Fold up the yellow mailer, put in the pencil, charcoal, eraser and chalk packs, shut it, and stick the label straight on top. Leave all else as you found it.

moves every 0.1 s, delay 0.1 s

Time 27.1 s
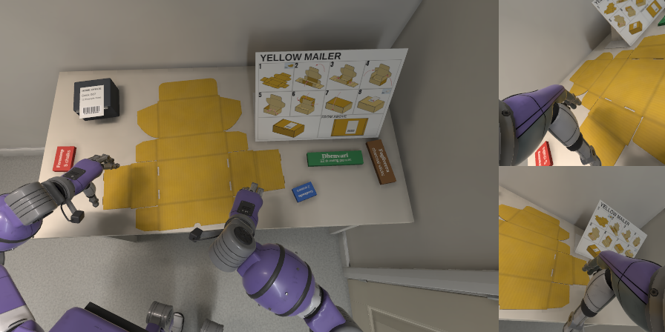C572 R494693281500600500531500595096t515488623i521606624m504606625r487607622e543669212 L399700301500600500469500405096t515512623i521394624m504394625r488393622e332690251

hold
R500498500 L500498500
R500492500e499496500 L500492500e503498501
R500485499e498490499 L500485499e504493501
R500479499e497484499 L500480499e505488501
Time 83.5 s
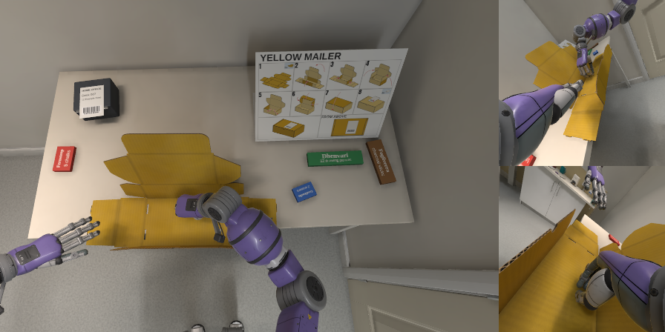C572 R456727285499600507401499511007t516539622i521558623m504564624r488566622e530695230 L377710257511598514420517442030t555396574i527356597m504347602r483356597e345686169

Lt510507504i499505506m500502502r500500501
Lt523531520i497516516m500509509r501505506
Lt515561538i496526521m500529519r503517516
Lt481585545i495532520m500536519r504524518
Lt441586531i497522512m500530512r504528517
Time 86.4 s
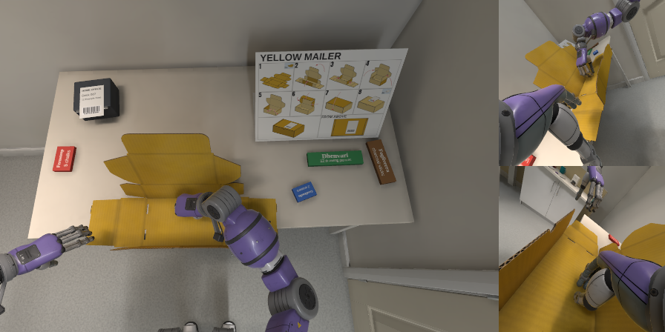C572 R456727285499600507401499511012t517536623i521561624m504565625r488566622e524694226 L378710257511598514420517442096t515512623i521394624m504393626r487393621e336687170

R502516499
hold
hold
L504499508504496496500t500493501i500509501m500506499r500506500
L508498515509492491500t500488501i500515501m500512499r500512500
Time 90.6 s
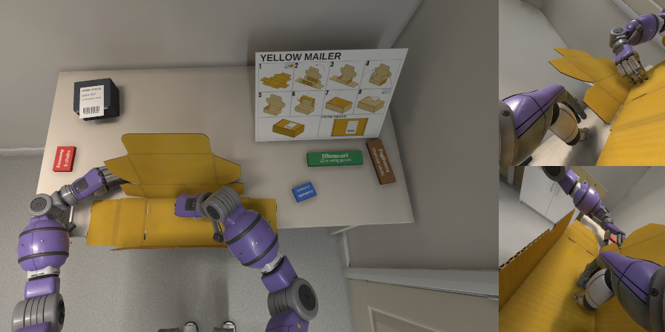C572 R456727285499600507401499512012t517536623i521561624m504564625r488566622e524694226 L401726311564568537441574467016t515466623i521435625m504435625r487434622e371700218

L500495462499494500500t501508501
L505492461500492501500t501507501
L516491463499490502500t500502501
L525491468497490503500
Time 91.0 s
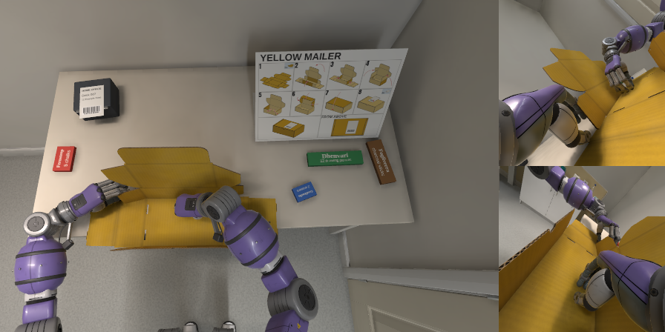C572 R456727285499600507401499511012t517535623i521561624m504564625r488566622e524694226 L402723296559569541443572461024t514474624i521435625m504435625r487434622e368711195

L535492475495491505500t500498500
L543494485494493505500
L548498497496495504500
R502516500 L543500508498496503500i502495501
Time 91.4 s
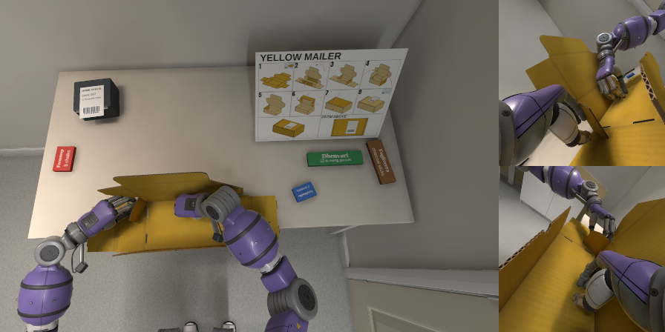C572 R456727285500600507401499512016t516532623i521562624m504565625r488566622e524694226 L416721287548576543444565448021t514473625i520438625m504436625r487436621e370714185

L528500508499498502500i501497501
L509500504500499501500i500499500m500497501
Lm499499500
L497501501
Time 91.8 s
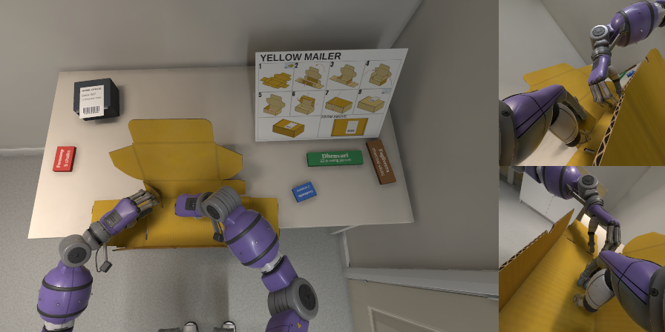C572 R456727286500600507401499512016t516532623i521562624m504565625r488566622e524694226 L425721289545578544444563446023t515472625i521434625m504435625r487434622e373716187

L483500497501502499500
L467500492501504498500i500500501
L458502497503505497500
L460503504504505496500
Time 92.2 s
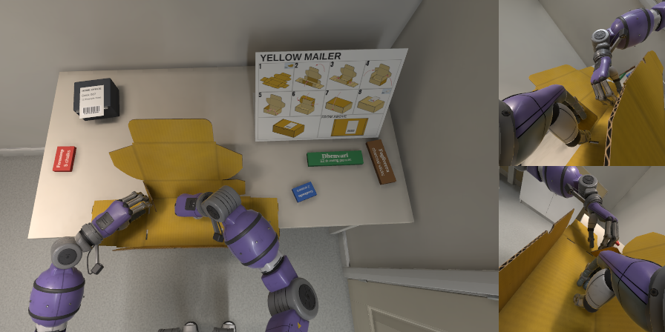C572 R456727286500600507401499512016t516532623i521562624m504565625r488566622e524694226 L416720287548576543444565449023t515472625i521434626m503434625r487434622e367713185

L475503506503503496500i500500499
L491502504
hold
hold
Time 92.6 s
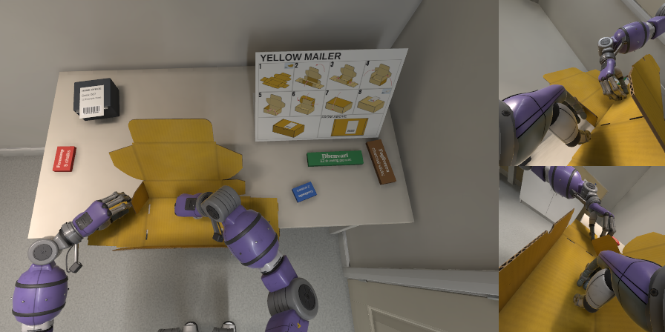C572 R456727286500600507401499512016t516532623i521562624m504565625r488566622e524694226 L408721288553572544445569454023t515472624i521435625m503434625r487434622e366712186

hold
L496481498
L492464496500501501500t500503500i500497500m501497500r500497500
L495469498500505504500
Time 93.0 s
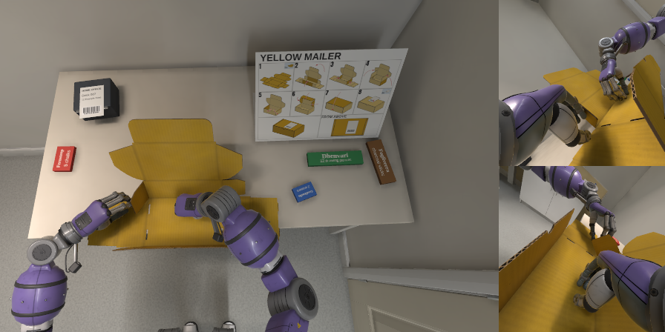C572 R456727286500600507401499512016t516532623i521562624m504565625r488566622e524694226 L407715287553572544445569454023t515472625i521434625m503434625r487434622e362710186

L500483502500509507500
L504492505500512509500
L505496506501514511500
L505498506501514511500
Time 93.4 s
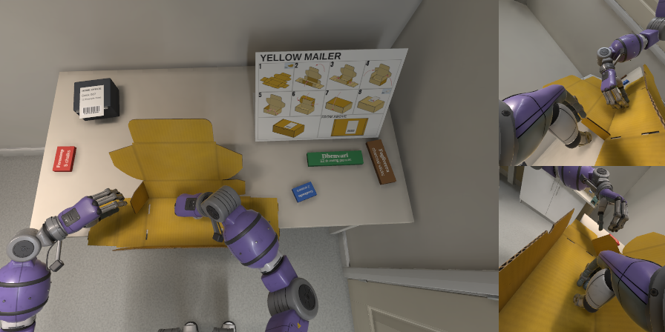C572 R456727286500600507401499512016t516532623i521562624m504565625r488566622e524694226 L407708287550578538431563463028t514475625i521431625m504432625r487431622e357705195

L506498506501513511500
L506498507500513511500
L506498507500514511500
L506499506501514511500
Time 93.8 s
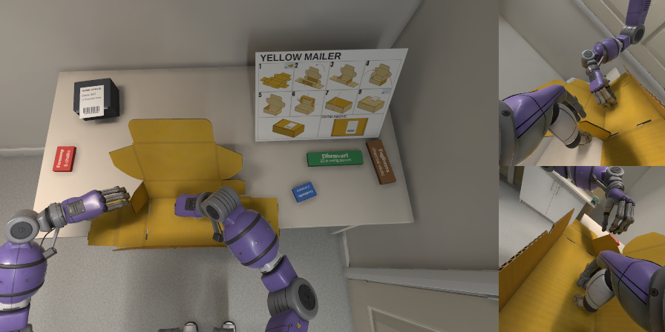C572 R456727286500600507401499512016t516532623i521562624m504565625r488566622e524694226 L409707289544585529416550479029t514475625i521431625m504432625r487431622e356699206

L507499506501514511500
L507499506500513511500
L507498507500513511500
L506498507501514511500
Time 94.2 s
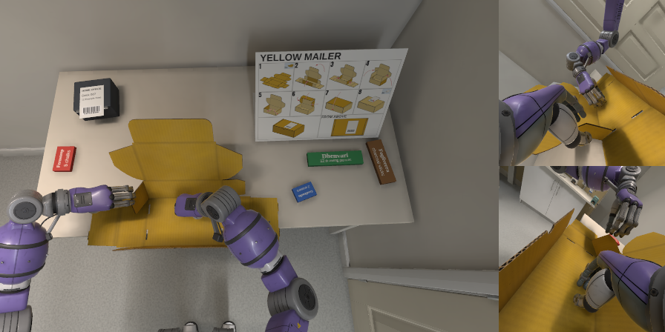C572 R456727286500600507401499512016t516532623i521562624m504565625r488566622e524694226 L412706290535591523407536498029t514475625i521431625m504432625r487431622e358692217

L506499506501514511500
L507499506501513511500
L507501506501513510500t501497500i500501500m500502500r500503500
L506506506500510508500i500499500m499500500
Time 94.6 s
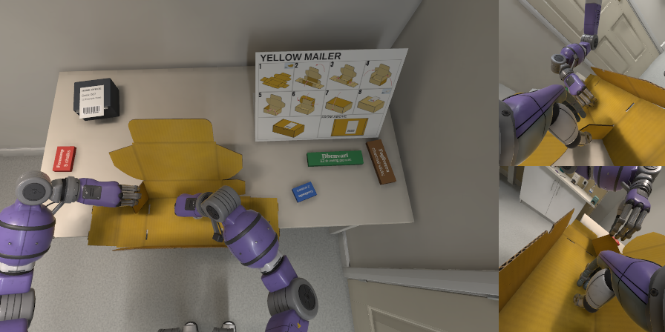C572 R456727286500600507401499512016t516532623i521562624m504565625r488566622e524694226 L414706292524595519404520518029t514475625i521431625m504432625r487431622e362686226

L506512505500506505500t501492499i500502500m500501500
L505518506500503502500t500499500i500503500m500502500
L504520506t500497499i500501500m500501500
L503515504t500502500i500501500m500502500
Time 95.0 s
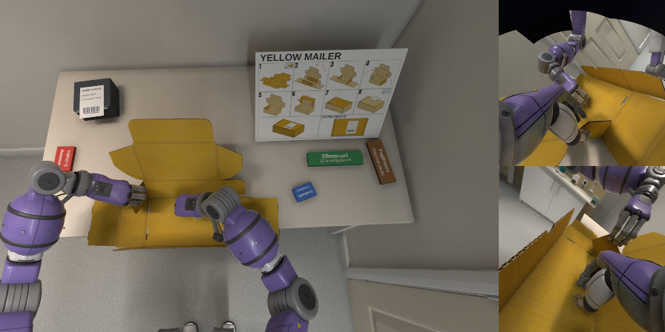C572 R456727286500600507401499512016t516532623i521562624m504565625r488566622e524694226 L416711294519597517405515527021t515470624i521434625m504433625r487434622e366686229

Li500501500
hold
Lt500499500m500502500r500503500
Lt500496500i500504500m500505500r500505500
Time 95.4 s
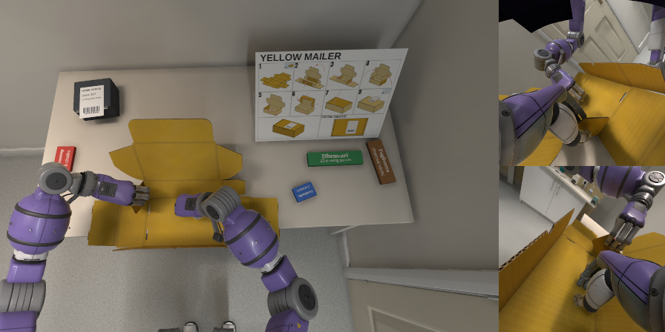C572 R456727286500600507401499512016t516532623i521562624m504565625r488566622e524694226 L417713294519597517405514527021t515471624i521435625m504435625r487435622e366687229

Lr500505500
Li500504500m500505500r500505500
Lt500497500i500504500m500505500r500505500
Lt500497500i500504500m500505500r500505500
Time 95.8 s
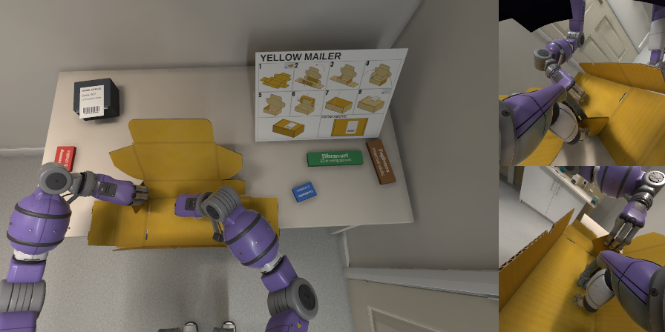C572 R456727286500600507401499512016t516532623i521562624m504565625r488566622e524694226 L417713294519597517405515527012t515467624i521439625m504441625r487441622e366687229

Lt500497500i500504500m500505500r500505500
Lt499497500i500504500m500505500r500505500
Lt499496500i500504500m500505500r500505500
Li500504500
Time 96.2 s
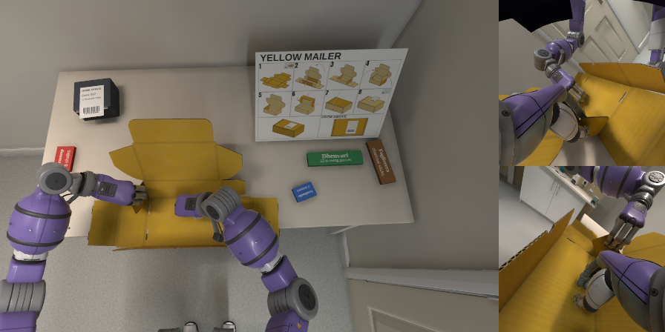C572 R456727286500600507401499512016t516532623i521562624m504565625r488566622e524694226 L417713294519597517405515527003t515464624i521444625m504447626r487447622e366687229

Lt500501500i500505500m500501500r500501500
Lt500498499i500501500m500501499r500502499
Lt501493498i500501499m500502499
Lt501488497i500503498m500503498r501502499
